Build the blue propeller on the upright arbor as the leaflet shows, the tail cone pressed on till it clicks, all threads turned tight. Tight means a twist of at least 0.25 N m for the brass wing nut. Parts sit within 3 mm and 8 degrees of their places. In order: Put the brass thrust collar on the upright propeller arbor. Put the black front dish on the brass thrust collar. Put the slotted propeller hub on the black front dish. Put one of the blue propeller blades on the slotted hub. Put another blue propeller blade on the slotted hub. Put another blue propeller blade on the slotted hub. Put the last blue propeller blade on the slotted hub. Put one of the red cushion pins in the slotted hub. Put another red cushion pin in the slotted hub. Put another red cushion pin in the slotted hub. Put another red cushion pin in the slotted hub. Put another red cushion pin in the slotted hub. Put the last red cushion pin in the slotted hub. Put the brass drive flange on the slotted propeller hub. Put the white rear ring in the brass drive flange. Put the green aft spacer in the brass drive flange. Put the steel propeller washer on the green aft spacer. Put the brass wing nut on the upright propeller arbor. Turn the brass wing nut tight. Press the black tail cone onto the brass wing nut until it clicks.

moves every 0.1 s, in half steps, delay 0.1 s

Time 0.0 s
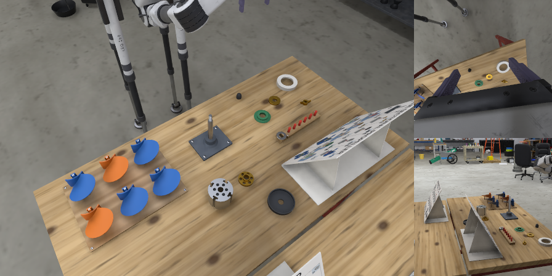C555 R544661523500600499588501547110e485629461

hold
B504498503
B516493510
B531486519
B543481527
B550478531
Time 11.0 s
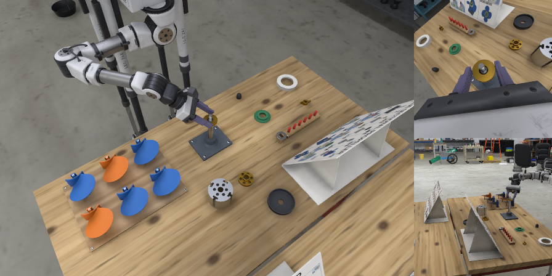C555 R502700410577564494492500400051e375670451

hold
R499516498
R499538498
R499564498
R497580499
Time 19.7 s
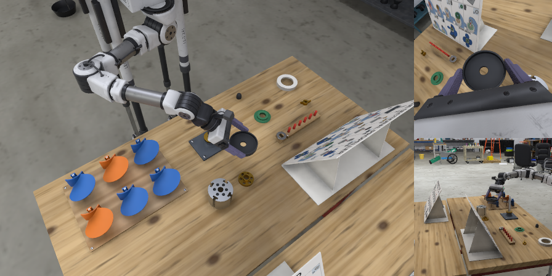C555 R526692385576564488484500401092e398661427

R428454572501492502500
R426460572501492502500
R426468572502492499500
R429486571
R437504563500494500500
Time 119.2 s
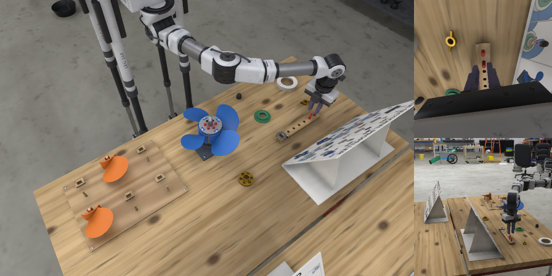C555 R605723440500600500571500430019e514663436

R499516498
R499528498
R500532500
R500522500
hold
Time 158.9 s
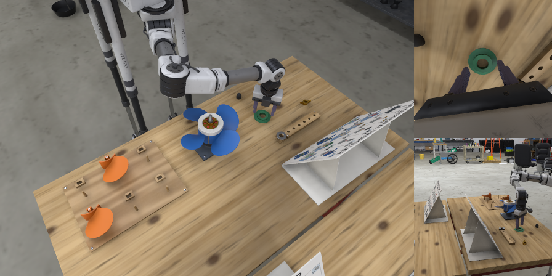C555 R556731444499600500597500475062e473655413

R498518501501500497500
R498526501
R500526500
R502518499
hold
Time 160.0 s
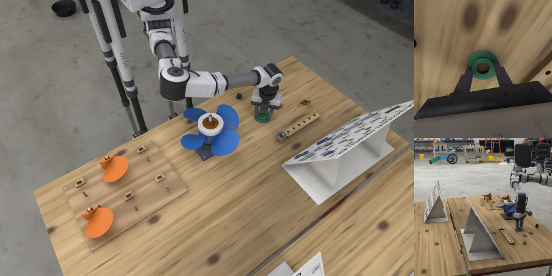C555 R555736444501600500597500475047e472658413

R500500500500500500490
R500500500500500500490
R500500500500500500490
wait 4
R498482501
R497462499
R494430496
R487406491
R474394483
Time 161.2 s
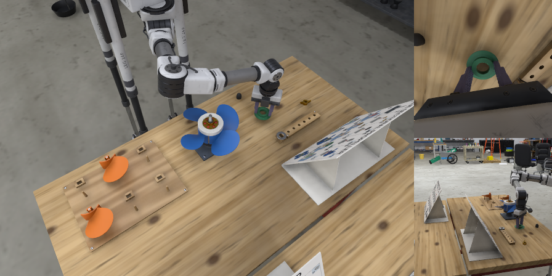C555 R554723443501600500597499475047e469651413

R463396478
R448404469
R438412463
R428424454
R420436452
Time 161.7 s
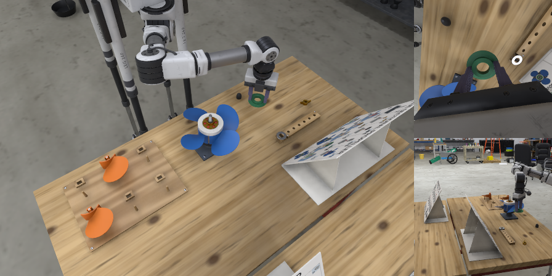C555 R540698434501600500597499475047e451640414

R414448448
R410458445
R404468441
R403478439
R404492441
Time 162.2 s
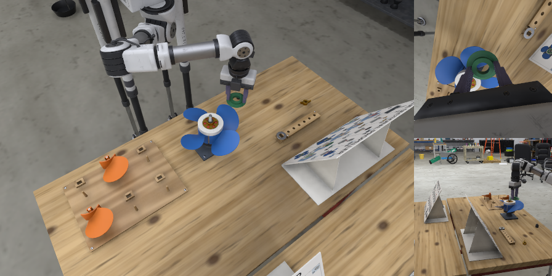C555 R518688421501600500597499475047e425639418

R411504447
R435514460
R462518476
R484514490
R496506497
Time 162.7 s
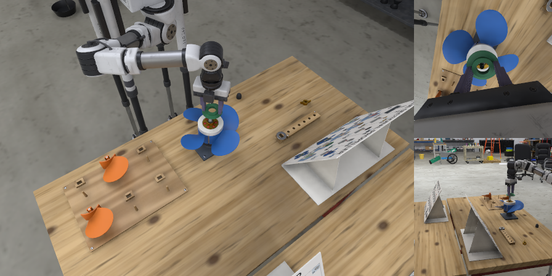C555 R501690410500600500597500475047e412643422

hold
hold
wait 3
R498504496
R497508493
R497518493
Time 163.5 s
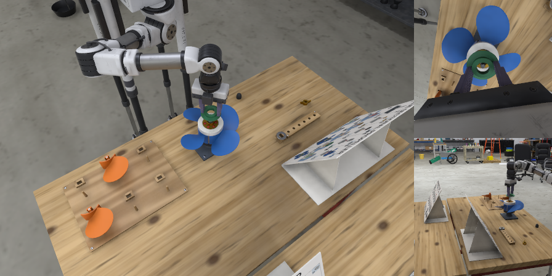C555 R500691410500600500597500475047e411644422

R498526496498500501500
R500534500
R500538500
R500534500
R500524500
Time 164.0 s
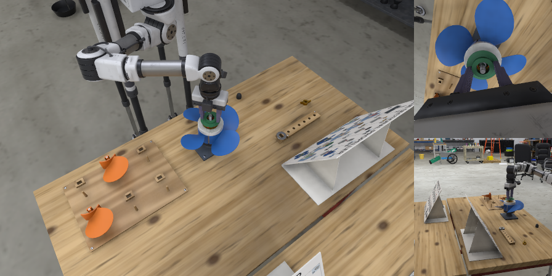C555 R500700409500600500597500475047e411647421

R500518500
R500516500
R500510500
R500504500
hold
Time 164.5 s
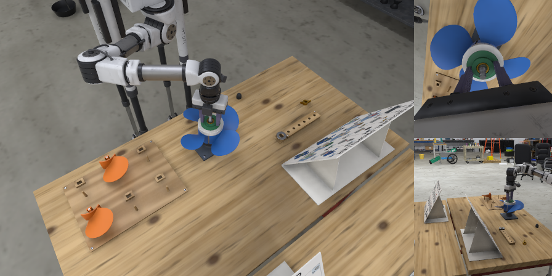C555 R500703409500600499597500475047e411649421

hold
R500504500500500500510
R500504500500500500509
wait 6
R498488501
R500468500500498500500
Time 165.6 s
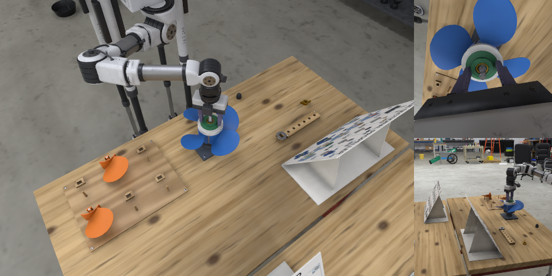C555 R500701409500600500597500475056e411649421

R512440501500494500500
R530424503500490500500
R558438506500480500500
R583466507500470500497
R597498510500466500500
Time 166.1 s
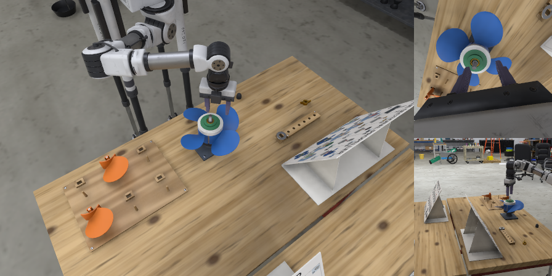C555 R511688410500600500599500489056e422642418

R602522510500464500500
R601538508500464500500
R599548509499464498500
R595554509499466498500
R592558508499468498500
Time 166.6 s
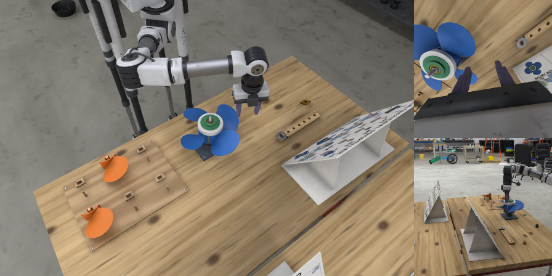C555 R538698413499600500598501522053e448647412

R590562508499468498500
R587566508499468498500
R583568507499470498500
R580570506499472498500
R576572506499474498500
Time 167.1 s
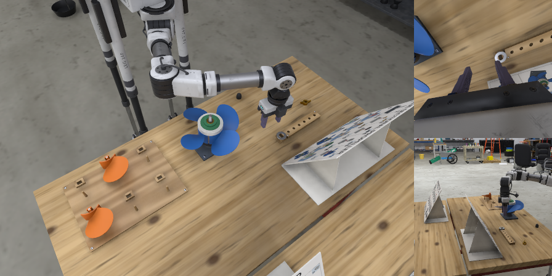C555 R563716415500600500586500550053e470657412

R567572506500476500500
R546558503500484500500
R524540500499490498500
R508520498
hold
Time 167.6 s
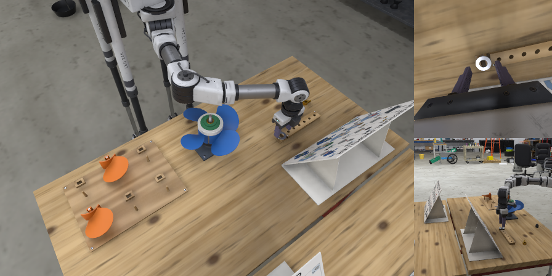C555 R571728416500600500580500560053e481664415

hold
hold
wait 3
R500512500
R501524497
R501528497
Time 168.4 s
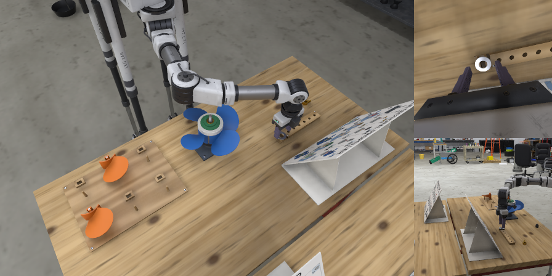C555 R571730415500600500580500559053e481665415

R500524500
R500514500
R500504500
R500500500498500501460
R500500500498500501460
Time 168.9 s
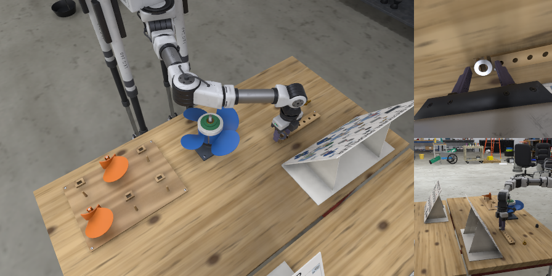C555 R571733415500600499580500560053e481667415

R500500500500500500460
hold
R499502498500500500460
hold
hold
hold
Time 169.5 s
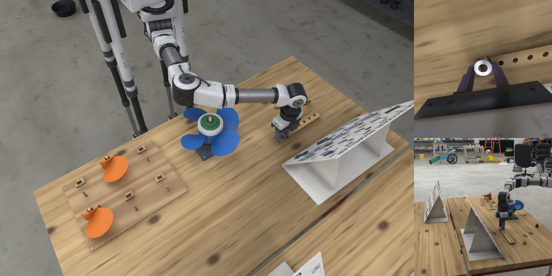C555 R571733415500600499580501560039e481667415

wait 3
R500486500
R494466501
R472442498
R447428496
R427424495502502499500
R416428495
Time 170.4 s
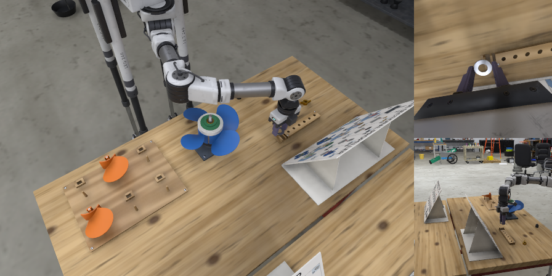C555 R561718415501600499581500559039e471659412

R411434493
R408438492
R404442492
R402444493
R402446493
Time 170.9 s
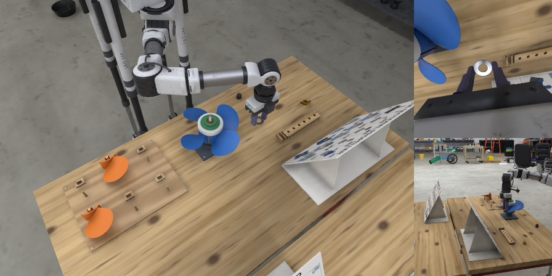C555 R539703413501600500581500559039e446650411

R400450494
R397454493501502502500
R396458491
R396470491
R404484494
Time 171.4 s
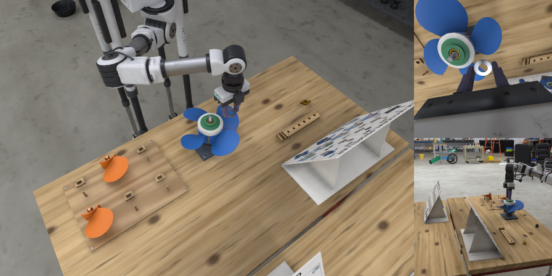C555 R510691411500600500581500558039e421646417

R431502495
R463514497
R486514498
hold
hold
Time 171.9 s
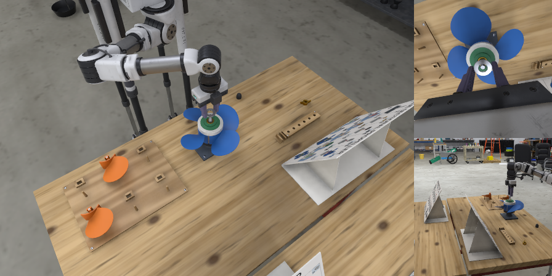C555 R500692410500600500581500558039e412649421

hold
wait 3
R503504496
R504508494
R502518495
R501524497
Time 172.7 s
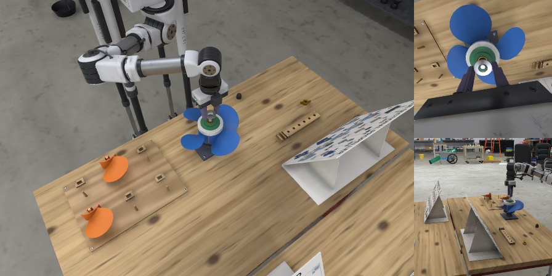C555 R501695409500600500581500558039e412650420

R500532500
R500534500
R500528500
R500518500
R500508500
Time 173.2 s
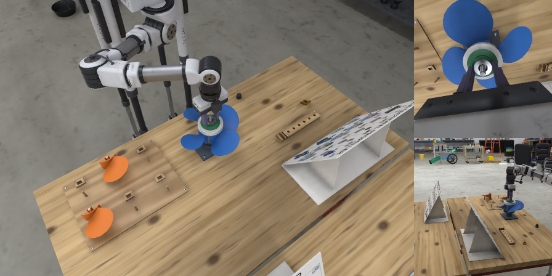C555 R501701409500600500581500558039e411653420

hold
R500504500
hold
hold
R500504500500500500510
R500504500500500500508
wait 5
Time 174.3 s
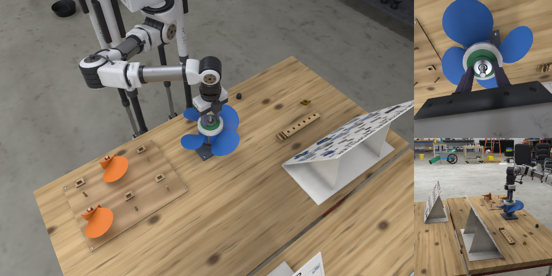C555 R501701409500600500581500558048e412653420

hold
hold
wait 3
R500488500
R500470500
R500448500
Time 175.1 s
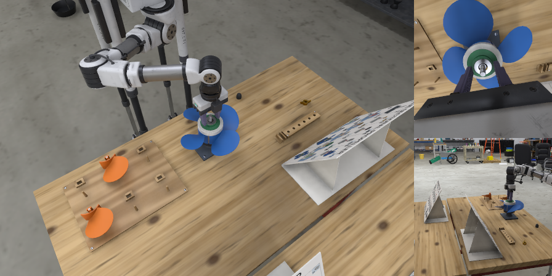C555 R501697409500600500581500558047e412652420

R504438503500502500500
R524448513500512500500
R547470524500526500500
R571492538500538500500
R587506545502548499493
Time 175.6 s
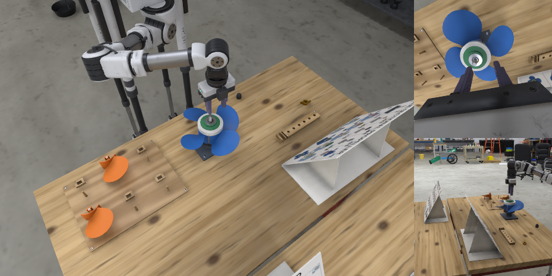C555 R510688414500600499590501543047e420643418

R596516550502552499500
R596522550500552500500
R596526550500552500500
R596528550499552498500
R596530550499552498500
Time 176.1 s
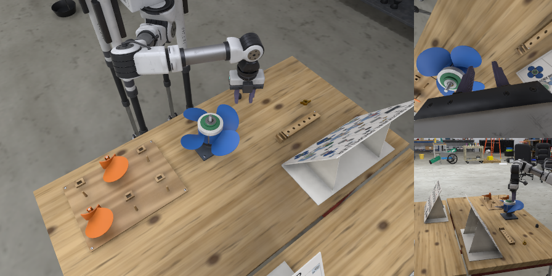C555 R535694427499600500600501497040e446638415

R594530549501552497500e599508500
R594534549501552497500e599528500
R594536549500550500500e600526506
R594538549500550500500
R593538547499550498500
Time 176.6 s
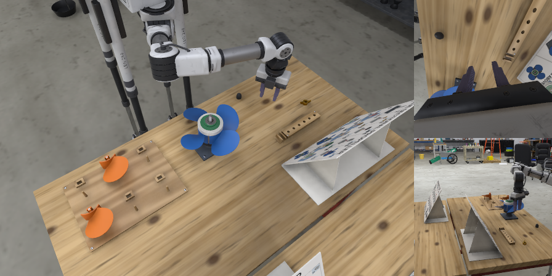C555 R560703440499600500588501452040e473642416

R591540548499550498500
R591540548499550498500
R590544546501550497500
R590546546502550499500
R589548544500548500500
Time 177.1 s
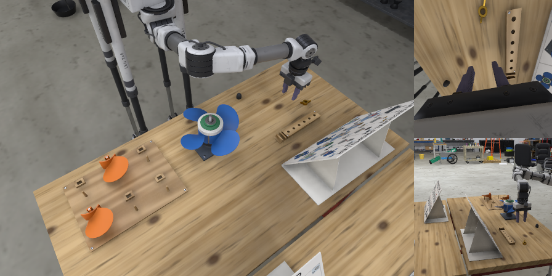C555 R586715454499600500553501415040e498647426

R587552543499546498500
R580556540499544498500
R569556534499538498500
R546548523499526498500
R525536510499514498500
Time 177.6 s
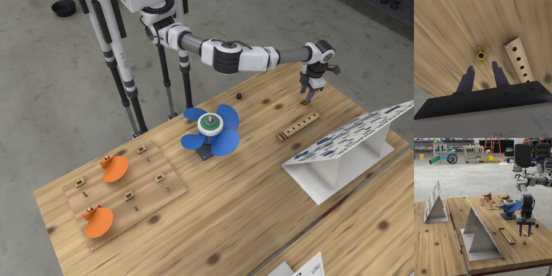C555 R603729463499600500523500403040e517656440

R510520502
R503506501
hold
hold
hold
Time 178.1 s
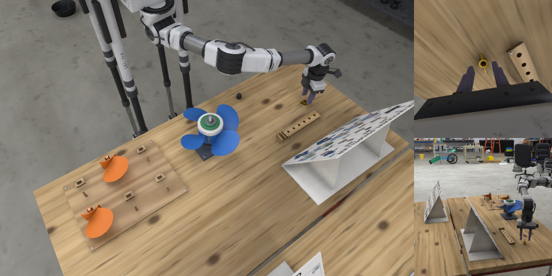C555 R604730463500600499522499403040e518657440

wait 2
R502508499500498500500
R501516497
R501524497502498499500
R500526500
R500526500
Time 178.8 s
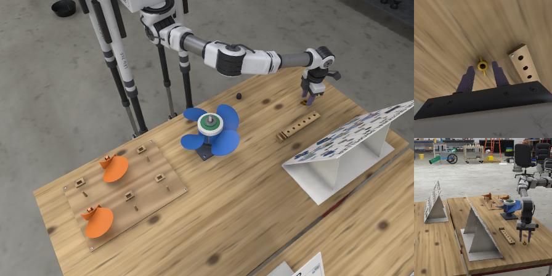C555 R604735463500600500524500403040e518660440

R500520500
R500510500
hold
R500500500
R500500500500500500460
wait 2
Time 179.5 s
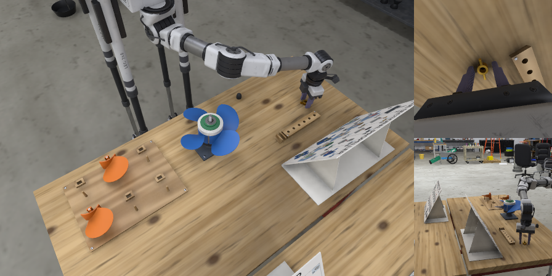C555 R604737463501600500524500403040e518661440

hold
hold
hold
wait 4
R497486499
R491470495
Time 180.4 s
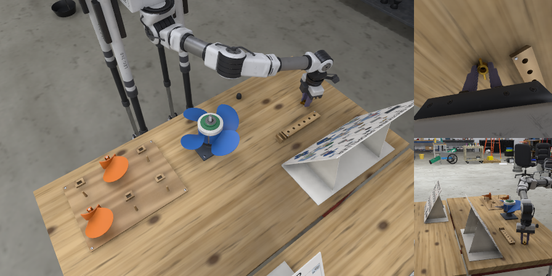C555 R604735463500600500524500403023e518661440

R470450483
R445438473
R428434463
R420438460501498502500
R416442458
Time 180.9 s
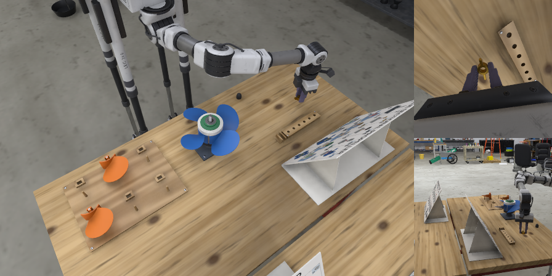C555 R588720454501600500524500403023e504650429

R414446459
R413448457
R413450455
R411452456
R411454456501498502500
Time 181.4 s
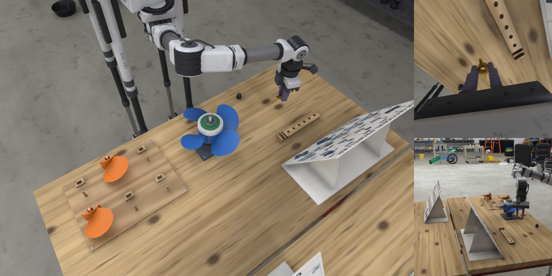C555 R567708444501600500524500403023e480640419

R411454456e406500474
R411456456e405508476
R410458454e403496486
R408458455e403486495
R408460455
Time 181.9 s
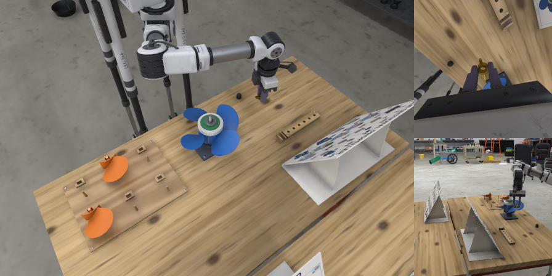C555 R541695431500600500525500403023e454638415

R407462453500498500500
R407462453
R407464453
R407468453
R405472454
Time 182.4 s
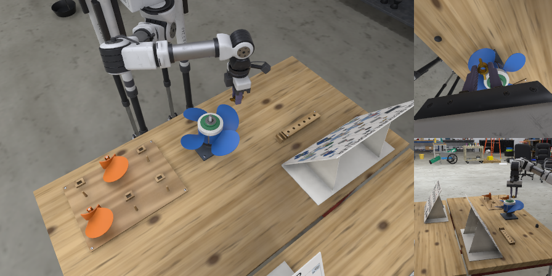C555 R516686419501600500526500403023e428636418

R407480453499498503500
R413490457
R439504469
R465514481
R485512492
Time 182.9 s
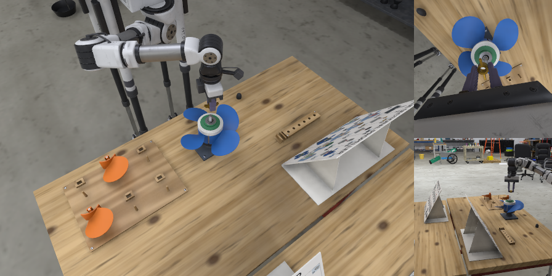C555 R499686410500600500527500404023e411639424

hold
hold
hold
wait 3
R504512498
R505524496
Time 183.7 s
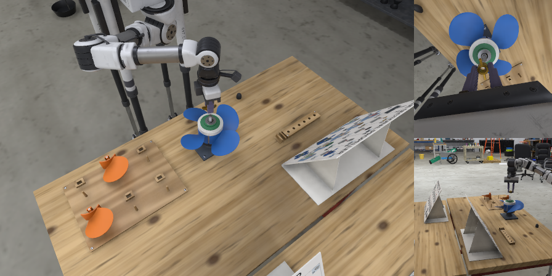C555 R499686410500600500527500404023e411640424

R505530496
R505528496
R503518496
hold
R500506500
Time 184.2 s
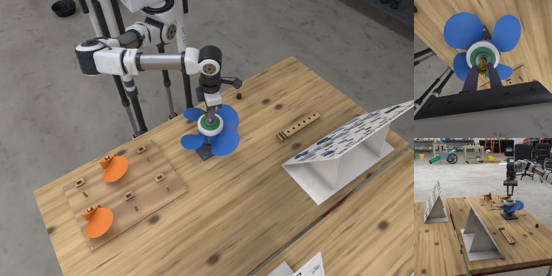C555 R501692409500600500527500404023e412642422

R498512501
R500520500
R500524500
R500524500
R500520500
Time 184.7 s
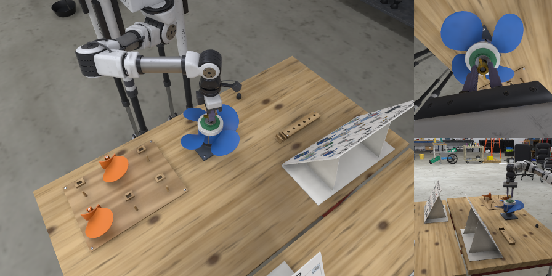C555 R500697409500600500527500404023e411644422

hold
hold
hold
R502502499499544498500
R502502499502588499500
